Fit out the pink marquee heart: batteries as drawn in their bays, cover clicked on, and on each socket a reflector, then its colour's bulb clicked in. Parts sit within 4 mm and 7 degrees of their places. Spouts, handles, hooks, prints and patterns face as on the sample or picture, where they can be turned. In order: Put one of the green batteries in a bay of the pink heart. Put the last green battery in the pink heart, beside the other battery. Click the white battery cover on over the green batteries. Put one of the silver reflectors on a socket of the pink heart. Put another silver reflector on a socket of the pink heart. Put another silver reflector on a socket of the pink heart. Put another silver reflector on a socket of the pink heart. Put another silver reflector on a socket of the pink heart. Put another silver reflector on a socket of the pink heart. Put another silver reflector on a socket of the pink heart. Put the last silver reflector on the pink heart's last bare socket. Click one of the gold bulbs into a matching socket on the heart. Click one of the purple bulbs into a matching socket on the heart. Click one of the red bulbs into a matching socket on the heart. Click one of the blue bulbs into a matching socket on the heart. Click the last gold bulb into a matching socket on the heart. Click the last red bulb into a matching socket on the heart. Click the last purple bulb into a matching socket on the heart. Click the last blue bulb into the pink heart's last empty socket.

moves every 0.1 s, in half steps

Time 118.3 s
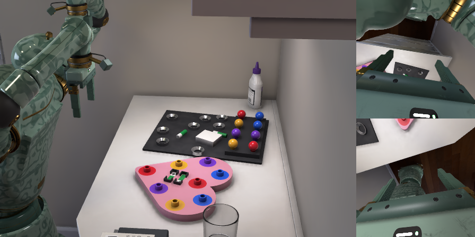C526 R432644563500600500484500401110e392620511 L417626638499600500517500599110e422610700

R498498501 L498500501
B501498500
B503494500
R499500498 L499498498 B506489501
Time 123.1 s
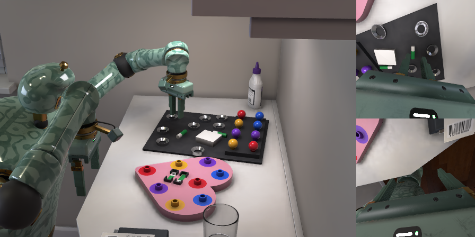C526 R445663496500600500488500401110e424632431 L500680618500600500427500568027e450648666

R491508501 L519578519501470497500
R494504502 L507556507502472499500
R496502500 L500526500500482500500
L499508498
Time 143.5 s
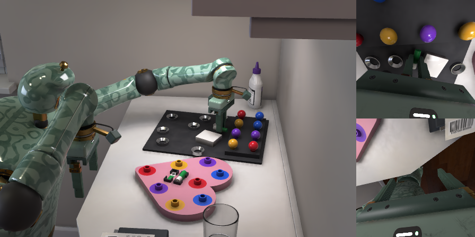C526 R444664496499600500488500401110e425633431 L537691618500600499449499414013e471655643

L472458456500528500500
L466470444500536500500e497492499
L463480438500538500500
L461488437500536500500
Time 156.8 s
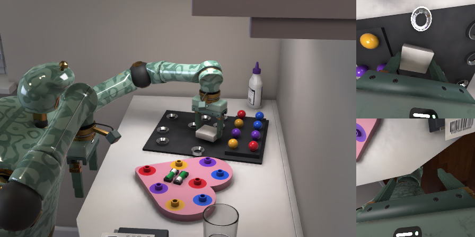C526 R444664496499600500488500401110e425632431 L526690608500600500415500552070e467650649

L485462469502462499500e506488484
L480470458500460500500e506492484
L478478452500460500500
L477484450500460500500
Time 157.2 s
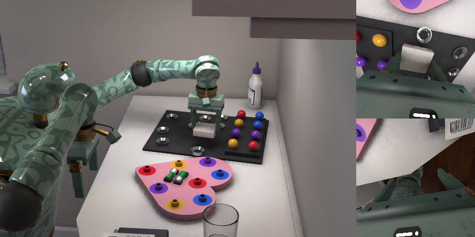C526 R444664496499600500488500401110e425633431 L522684600500600501403500526070e468648645

L476490449499462498500
L475494447499462498500
L475494447500460500500
L475496447500460500500
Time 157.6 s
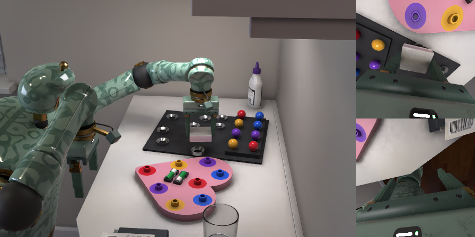C526 R444664496499600500488500401110e425633431 L517682589500600501400500497070e470649641

L476498449499460498500
L476500449499462498500
L476498449500462500500
L475498447500460500500
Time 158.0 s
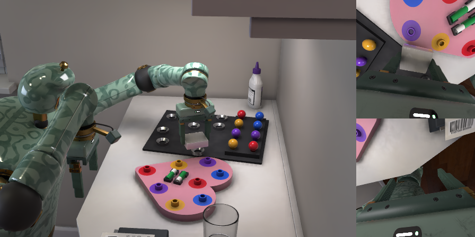C526 R444664496499600500488500401110e425633431 L512682578500600501405500469070e473650636

L476498449499460498500
L476500449499460498500
L476500449500460500500
L475498447500462500500
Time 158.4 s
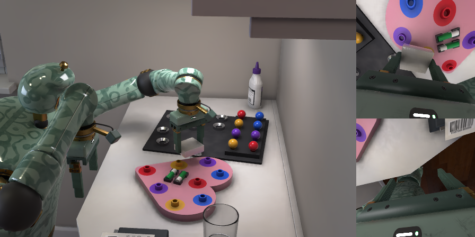C526 R444664496499600500488500401110e425633431 L507682567500600501418500443070e476651629

L475498447499462498500
L476500449499462498500e508498464
L476500449499460498500e505492463
L476498449499460498500
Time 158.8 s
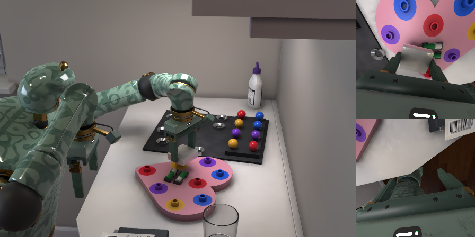C526 R444664496499600500488500401110e425633431 L502682556500600501437501422070e477651621

L476500449499460498500
L480504454498464501500
L485512467500478500500e504506476
L490520480500492500500e502506489
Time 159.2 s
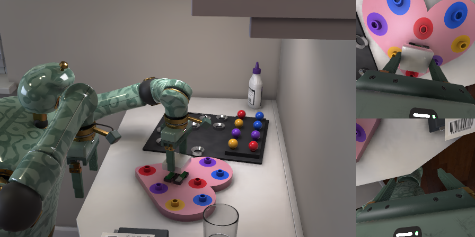C526 R444664496499600500488500401110e425633431 L498684547500600500457500410070e479652613

L495520492
L496516498
hold
L500502500
